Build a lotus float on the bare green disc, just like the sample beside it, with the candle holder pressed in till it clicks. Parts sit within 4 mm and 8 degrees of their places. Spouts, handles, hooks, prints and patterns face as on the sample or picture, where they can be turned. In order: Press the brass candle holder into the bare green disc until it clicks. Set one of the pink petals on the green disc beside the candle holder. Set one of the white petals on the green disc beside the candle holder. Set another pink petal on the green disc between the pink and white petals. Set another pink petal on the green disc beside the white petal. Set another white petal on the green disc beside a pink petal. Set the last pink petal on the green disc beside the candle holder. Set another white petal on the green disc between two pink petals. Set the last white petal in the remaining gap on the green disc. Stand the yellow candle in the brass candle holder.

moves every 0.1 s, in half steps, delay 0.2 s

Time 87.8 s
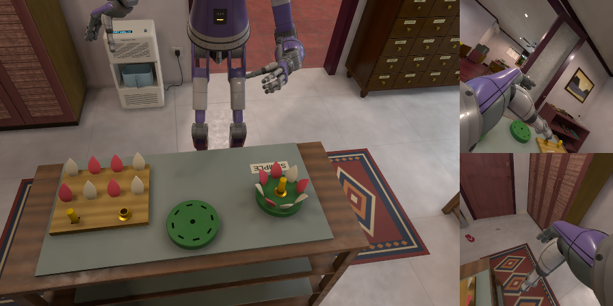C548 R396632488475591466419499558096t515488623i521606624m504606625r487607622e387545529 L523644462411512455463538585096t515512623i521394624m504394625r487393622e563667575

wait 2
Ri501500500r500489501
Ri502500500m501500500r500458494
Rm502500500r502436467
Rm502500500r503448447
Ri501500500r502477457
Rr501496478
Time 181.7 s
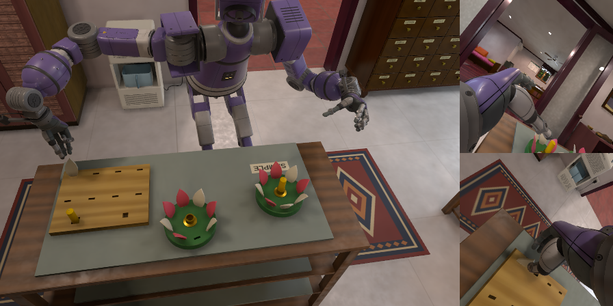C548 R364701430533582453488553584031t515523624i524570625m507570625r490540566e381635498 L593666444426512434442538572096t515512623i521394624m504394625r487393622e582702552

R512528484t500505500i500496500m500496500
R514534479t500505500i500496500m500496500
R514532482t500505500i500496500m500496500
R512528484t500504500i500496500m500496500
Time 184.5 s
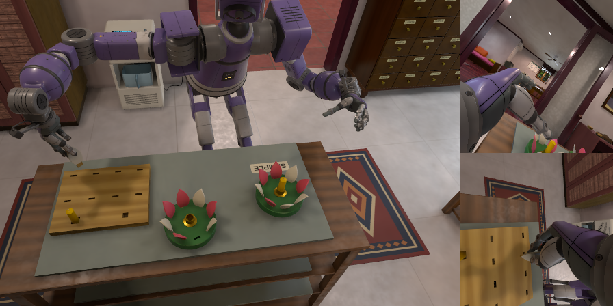C548 R382686416555583494429551548000t515539624i528551624m507554625r490542556e382633481 L593666444426512434442538572096t515512623i521394624m504394625r487393622e582702552

R554500464500460500500
R560500462500460500500t507535481i492485492m498481488r500501500
R563500459500460503500
R567500458500462503500
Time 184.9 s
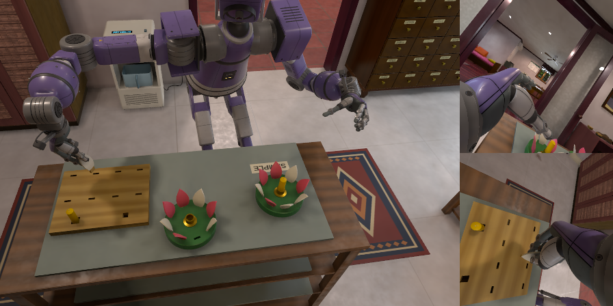C548 R393686409554583511417550526000t515539624i526551624m507554625r490542556e384634473 L593666444426512434442538572096t515512623i521394624m504394625r487393622e582702552

R573500455499460501500
R576500453500460500500i497481491m499483490
R580500449500460500500
R585500447500462500500
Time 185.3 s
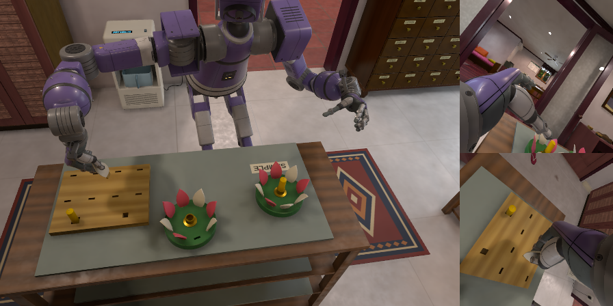C548 R408686400548584526413549500000t515539624i522554625m506553624r490543556e388636461 L593666444426512434442538572096t515512623i521394624m504394625r487393622e582702552

R589500446499462501500
R590500445499460501500e549502426
R590500445499460501500
R586498449499462501500
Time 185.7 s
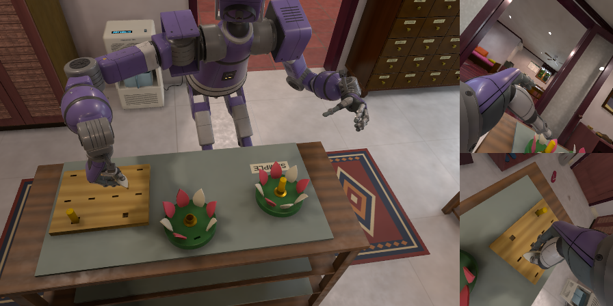C548 R427686389537584539416549475000t515539624i524553625m505553624r490543556e398638445 L593666444426512434442538572096t515512623i521394624m504394625r487393622e582702552

R583500452499462501500
R579500453499460501500
R576500456499460501500
R574500457499460501500
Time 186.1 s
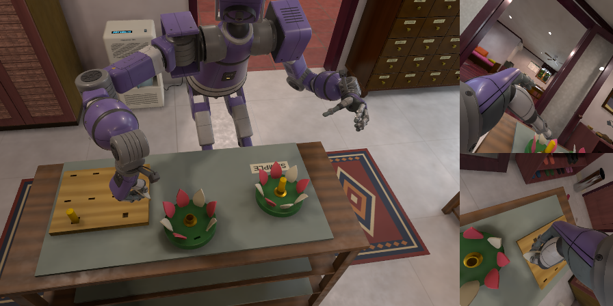C548 R444686379524585547427547451000t515539624i524553625m505553624r490543556e411639432 L593666444426512434442538572096t515512623i521394624m504394625r487393622e582702552

R570500461497462500500
R563500465497462500500
R561500466497460500500t506534482i494480490
R557500467499460501500
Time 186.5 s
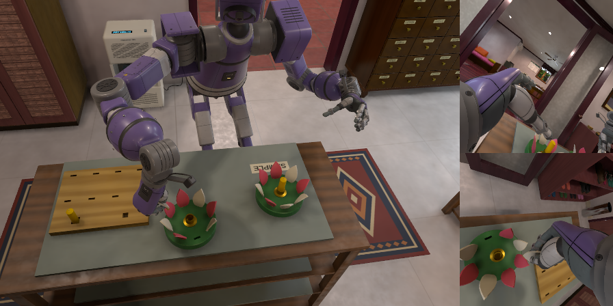C548 R458686371509585551444547432000t515539624i524553625m505553624r490543556e423638424 L593666444426512434442538572096t515512623i521394624m504394625r487393622e582702552

R552500471499462501500
R548500473497460500500
R545500475497460500500
R541500479497462500500
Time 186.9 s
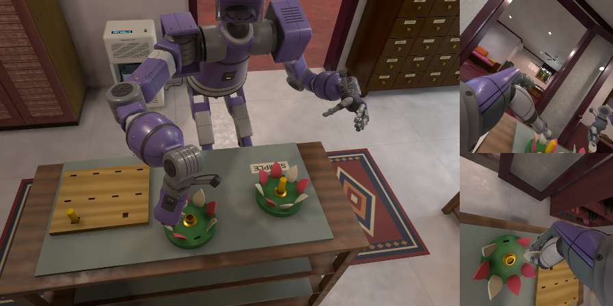C548 R469686364493586551466546418000t515539624i525553625m505553624r490543556e434638419 L593666444426512434442538572096t515512623i521394624m504394625r487393622e582702552

R538500482497462500500
R529500484497460500500
R526500487497460500500
R523500490499460501500
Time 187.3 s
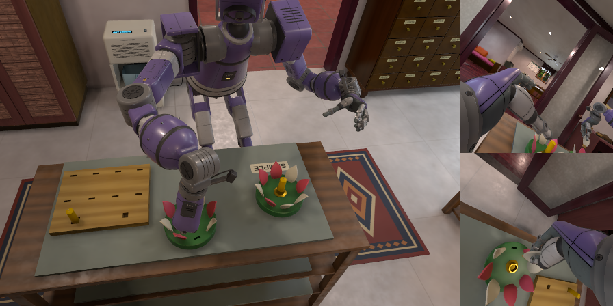C548 R477686360478586545491545411000t515539624i525553625m505553624r490543556e441637417 L593666444426512434442538572096t515512623i521394624m504394625r487393622e582702552

R520504492499462501500
R516516494499462499500
R511532498499462499500
R506552500499468499500
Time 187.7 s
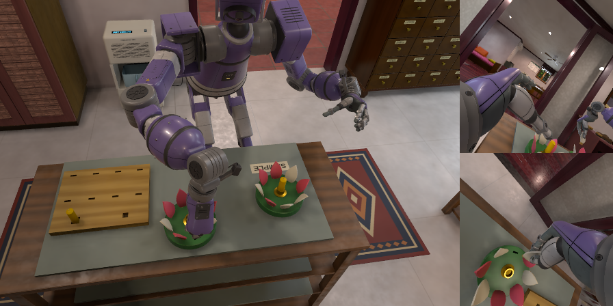C548 R481687358466587536517544412000t515539624i525553625m505553624r490543556e442638417 L593666444426512434442538572096t515512623i521394624m504394625r487393622e582702552

R503566500499478499500
R500558500500488500500
R500538500
R500518500t505534482i494480489
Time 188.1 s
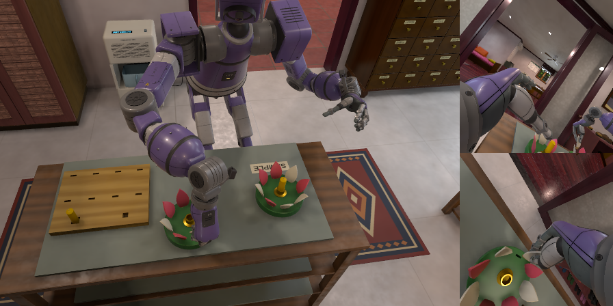C548 R481699357460587529533543416000t515539624i525553625m505553624r490543556e441643417 L593666444426512434442538572096t515512623i521394624m504394625r487393622e582702552

hold
hold
hold
R498502504503496494500
